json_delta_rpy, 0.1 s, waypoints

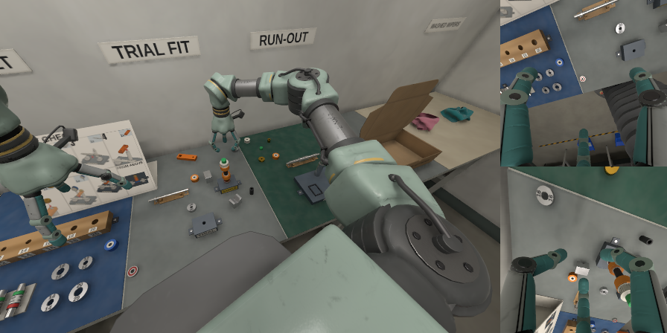R 610 -262 152, 1 1 -100, -91 41 0, 58, tips 0 -37 147, 32 18 146, -32 18 147. L 456 152 291, 0 0 -100, 0 -100 0, 142, tips 0 82 147, 71 -41 147, -71 -41 147. Base. Camera 94 -45 614, 57 -38 -73, -55 -83 0

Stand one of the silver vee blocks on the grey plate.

{"right": {"position": {"x": 10.9, "y": 88.8, "z": -40.0}, "rotation": {"roll": -0.9, "pitch": 0.3, "yaw": 12.4}, "thumb": {"thumb_x": 0.0, "thumb_y": -0.1, "thumb_z": 0.0}, "index": {"index_x": 0.0, "index_y": -0.4, "index_z": -0.1}, "middle": {"middle_x": 0.0, "middle_y": 0.4, "middle_z": -0.1}}, "left": {"rotation": {"roll": -0.2, "pitch": 0.3, "yaw": 0.0}}, "base": {"forward": 0.0, "left": 0.6, "turn_left": 0.0}}
